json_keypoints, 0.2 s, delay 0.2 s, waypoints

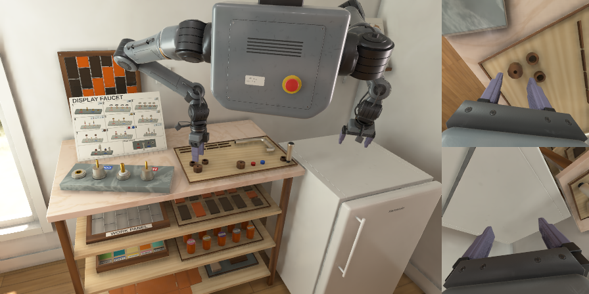R 389 -359 189, 47 0 -88, 0 100 0, 94. L 243 293 89, 0 0 -100, 100 -7 0, 52. Base. Camera -861 -42 766, 86 18 -48, 23 -97 4
{"right": {"points": [333.4, -358.8, 294.6, 389.3, -415.8, 188.5, 389.7, -301.8, 188.7]}, "left": {"points": [243.8, 293.0, 209.1, 279.2, 290.4, 89.0, 207.4, 295.4, 89.3]}, "base": [0.0, 0.0, 0.000]}

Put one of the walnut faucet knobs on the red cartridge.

{"right": {"points": [333.2, -358.7, 294.6, 389.1, -415.7, 188.3, 389.6, -301.7, 188.6]}, "left": {"points": [243.8, 292.0, 184.4, 279.0, 287.6, 64.3, 207.6, 296.3, 64.6]}, "base": [0.0, 0.1, 0.000]}
